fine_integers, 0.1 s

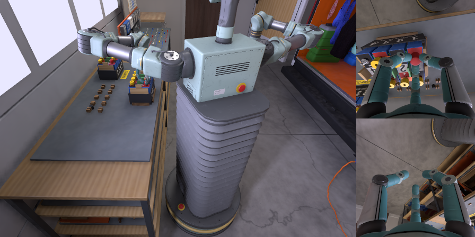R 329 -421 232, 0 0 -100, 33 94 0, 34, tips 0 -25 146, 22 12 147, -22 12 147. L 399 260 164, 0 0 -100, -100 -3 0, 20, tips 0 18 147, 16 -9 146, -15 -9 147. Base. Camera -640 439 729, 72 -27 -64, -35 -94 1
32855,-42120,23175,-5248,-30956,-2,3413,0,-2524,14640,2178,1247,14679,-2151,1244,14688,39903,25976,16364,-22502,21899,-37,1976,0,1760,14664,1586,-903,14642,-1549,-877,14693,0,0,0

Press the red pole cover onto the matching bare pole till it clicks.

32857,-42151,23156,-5252,-30968,3,3458,0,-2495,14640,2223,1308,14681,-2222,1289,14697,39872,26013,16551,-22496,21908,-37,1702,0,1739,14653,1581,-854,14642,-1527,-817,14676,4,-3,-3
